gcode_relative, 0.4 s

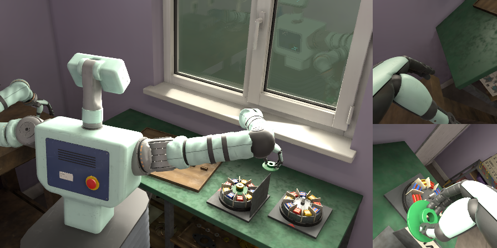R 419 -545 936, 0 0 -100, -16 -99 0, 23, tips 13 22 104, 20 57 105, 5 58 105. L 356 457 970, 0 0 -100, -100 0 0, 81, tips 13 10 103, 18 -89 104, 3 -90 105. Base. Camera -833 -640 1782, 82 29 -49, 34 -94 1

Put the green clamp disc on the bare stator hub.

T1 G91 G1 X-18.8 Y-63.0 Z-7.9 A0.0 B0.0 C-16.3 S7.5
